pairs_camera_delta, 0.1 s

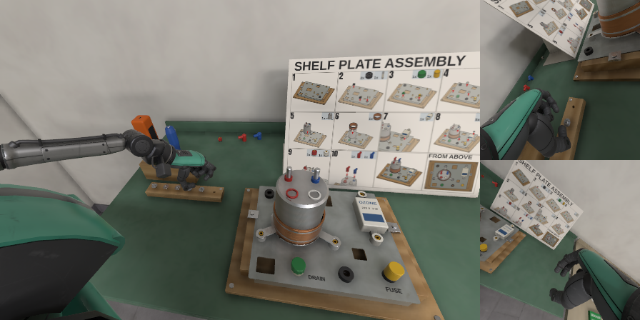R 493 71 97, 8 76 64, 25 -64 73, 31, tips 15 24 124, 24 70 126, 6 70 125, -10 40 66, -22 39 59. L -121 72 611, 9 76 64, -81 43 -40, 16, tips 17 -26 107, 17 -69 107, 6 -43 74, -10 -40 66, -21 -39 59. Base. Head 34 33. Camera 488, -8 -76 -64

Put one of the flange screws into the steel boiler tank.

R: position x=+0 y=+0 z=+1 thumb thumb_x=+0 thumb_y=+0 thumb_z=+0 index index_x=+0 index_y=+1 index_z=+0 middle middle_x=+0 middle_y=+0 middle_z=+0 ring ring_x=+0 ring_y=+0 ring_z=+0 little little_x=+0 little_y=+0 little_z=+0 | L: position x=+0 y=+5 z=+4 rotation rx=+0.0 ry=+0.0 rz=+0.2 grip=-1 thumb thumb_x=+0 thumb_y=+0 thumb_z=+0 index index_x=+0 index_y=+0 index_z=+0 middle middle_x=-1 middle_y=+0 middle_z=+0 ring ring_x=+0 ring_y=+0 ring_z=+0 little little_x=+0 little_y=+0 little_z=+0 | base forward=+0 left=+0 turn_left=+0.0
